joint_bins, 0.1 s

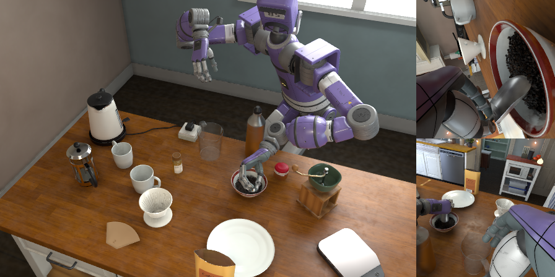R joints 107 36 -41 121 -89 88 -129, 411 -11 301, -26 34 -91, 79 61 0, 60, tips 15 9 124, 21 84 126, 4 85 126, -12 84 122. L joints 111 85 -108 132 -3 -66 27, 492 408 90, 43 79 -45, -87 49 4, 5, tips 15 -37 124, 21 -56 125, 4 -58 125, -12 -52 121. Torso joints 367. Camera 1068 1094 1121, -37 -64 -67, -86 50 -1

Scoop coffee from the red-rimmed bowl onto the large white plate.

128 128 128 128 128 128 128 159 128 128 128 128 128 128 128 128 128 128 128 128 134 126 120 129 128 126 131 0 128 128 128 128 128 128 128 128 128 128 128 128 128
